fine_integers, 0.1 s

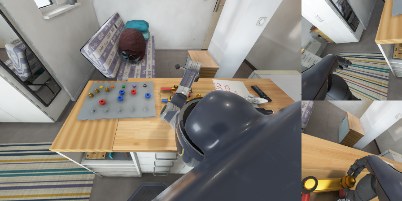R 360 -730 989, -1 0 -100, 26 -97 0, 31, tips 14 24 124, 24 70 125, 6 70 125, -10 41 57, -22 41 52. L 421 330 1065, 0 0 -100, -100 0 0, 96, tips 15 12 123, 21 -106 124, 4 -106 125, -13 -107 122, -28 -104 102. Base. Head -45 48. Camera 88 -56 1549, 47 -47 -74, -71 -71 0
36000,-72992,98907,-31132,-4108,166,3141,1377,2369,12399,2398,7003,12487,584,7016,12454,-958,4057,5738,-2204,4144,5190,42147,32954,106513,22200,-22198,-15,9600,1502,1201,12308,2111,-10567,12423,400,-10621,12530,-1255,-10690,12154,-2815,-10437,10222,0,0,0,-7839,8369

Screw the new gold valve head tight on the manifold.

36036,-72985,98813,-29304,-11189,75,3404,1438,2245,12399,2396,7107,12488,584,7119,12454,-958,4105,6202,-2106,3893,5547,42171,32931,106511,22203,-22203,-22,9600,1502,1199,12308,2110,-10567,12423,399,-10620,12530,-1255,-10691,12154,-2815,-10437,10222,5,-5,-1,-7830,8366
